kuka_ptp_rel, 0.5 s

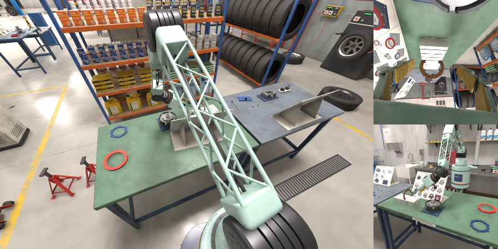R joints -4 59 92 -73 53 -25, 912 -201 989, 12 -76 -64, 99 4 14, 145. Torso joints 280. Base. Camera 55 179 1712, 66 -27 -71, -38 -93 0

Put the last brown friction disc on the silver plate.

PTP_REL {A1 3.81, A2 1.31, A3 0.22, A4 -3.62, A5 -1.84, A6 3.83}
